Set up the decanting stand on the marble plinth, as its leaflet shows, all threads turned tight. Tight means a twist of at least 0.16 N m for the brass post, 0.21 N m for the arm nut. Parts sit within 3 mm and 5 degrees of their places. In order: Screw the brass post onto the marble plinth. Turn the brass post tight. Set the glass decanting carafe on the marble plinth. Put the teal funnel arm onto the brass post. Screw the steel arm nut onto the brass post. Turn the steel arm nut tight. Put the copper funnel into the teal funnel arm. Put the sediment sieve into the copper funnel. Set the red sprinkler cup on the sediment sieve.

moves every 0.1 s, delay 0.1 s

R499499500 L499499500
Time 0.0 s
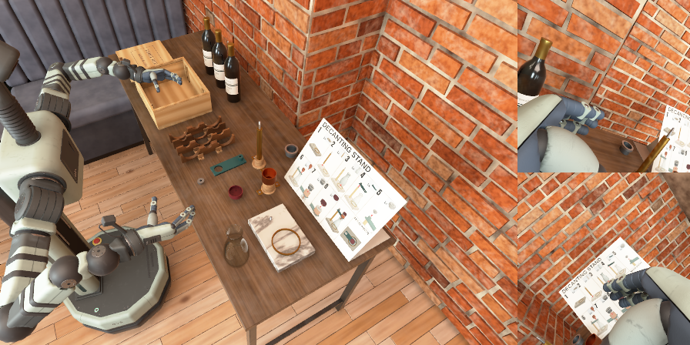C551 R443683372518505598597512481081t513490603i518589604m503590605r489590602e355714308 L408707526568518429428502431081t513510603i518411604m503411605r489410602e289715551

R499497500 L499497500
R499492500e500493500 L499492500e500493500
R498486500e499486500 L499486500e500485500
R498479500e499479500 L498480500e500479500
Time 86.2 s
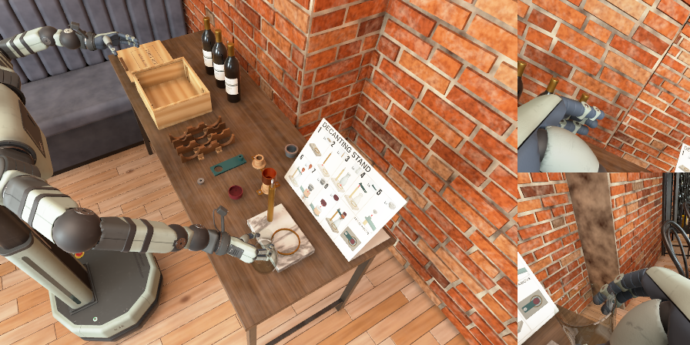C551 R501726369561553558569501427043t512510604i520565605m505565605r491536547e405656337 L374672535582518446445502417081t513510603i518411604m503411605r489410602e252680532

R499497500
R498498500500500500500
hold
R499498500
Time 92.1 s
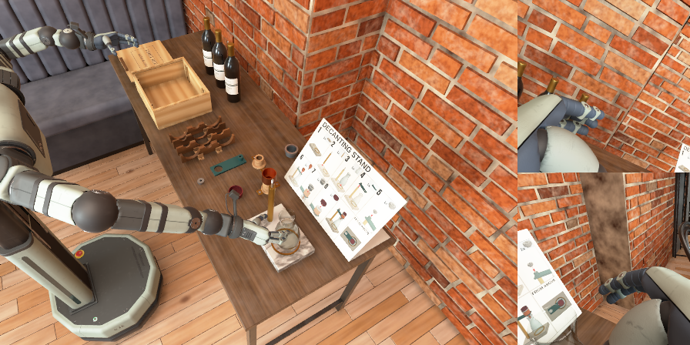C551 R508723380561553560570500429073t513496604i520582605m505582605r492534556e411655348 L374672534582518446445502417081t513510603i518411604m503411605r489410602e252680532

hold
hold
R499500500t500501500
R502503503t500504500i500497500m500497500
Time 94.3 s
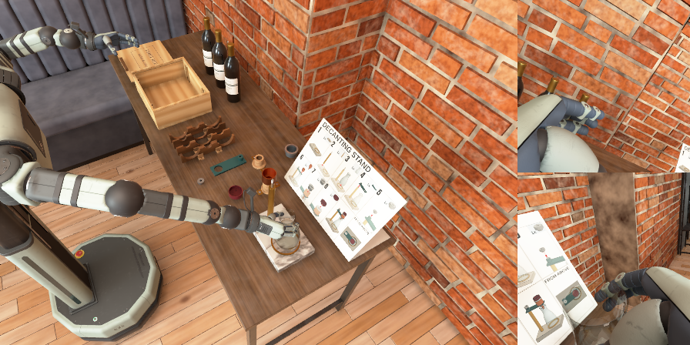C551 R520735391560553560570500429048t513509605i520569605m505569605r492534556e417669366 L374673535582518446445502417081t513510603i518411604m503411605r489410602e252680532

Rt500504500i500495500m500495500
Rt500504500i500495500m500495500
Rt499500500i500499500m500499500
Rt500506500i499498500m500498499r500500499
Rt501512498i499496499m500495498r500500497
Rt501516498i499494499m500493498
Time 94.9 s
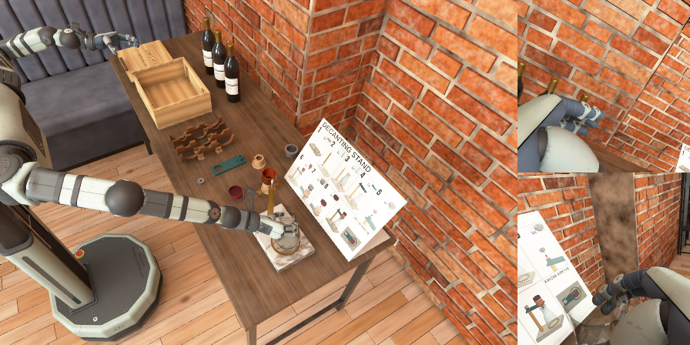C551 R520735391560553560570500429042t513510605i520564606m505565606r492534555e417669366 L374673535582518446445502417081t513510603i518411604m503411605r489410602e252680532

Ri499493499
Rt501514498i499492499m500491498r500500498
Rr500500498
Rr500500498
R499497499r500500498
R498496501
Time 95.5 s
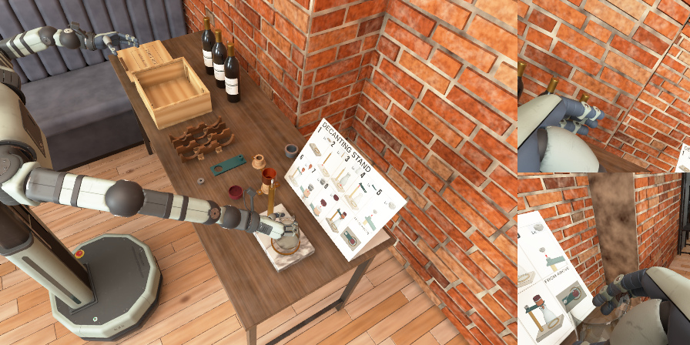C551 R520735391560553560570500429039t513513604i520563605m506564605r492534551e417669366 L374673535582518446445502417081t513510603i518411604m503411605r489410602e252680532

R496496504t500515498i500493499r500501498
R496497505
R497498503
R498500501t503515498r500501498
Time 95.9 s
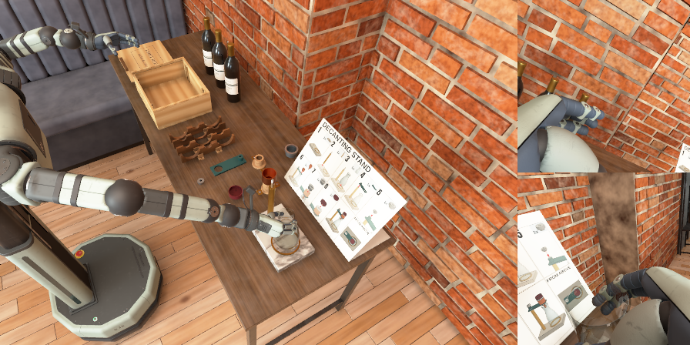C551 R519734392560553560570500429039t511513604i520563605m506564605r492535549e417668366 L374673535582518446445502417081t513510603i518411604m503411605r489410602e252680532

hold
R498501500
hold
hold
R499500501t502511499i499495499m499494499r500501500
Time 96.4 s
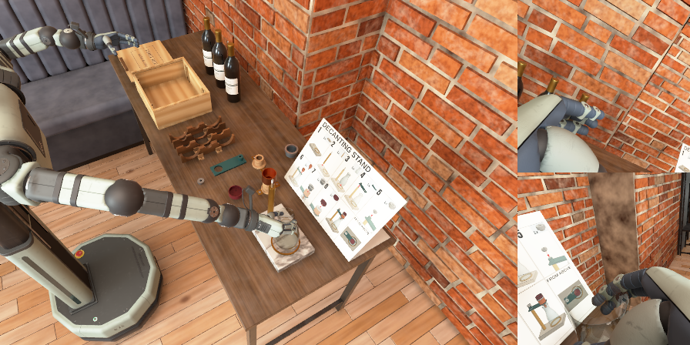C551 R519734392560553560570500429039t512513604i521563605m506565605r491536547e417668367 L374672535582518446445502417081t513510603i518411604m503411605r489410602e252680532

Rt500504500i500498500m500498500r500501500
Rt500499500i500501500m500501500r500499500
Rr500499500
Rt500499500i500501500
Rt500498500m500501500
Rt500496500i500503500m500503500
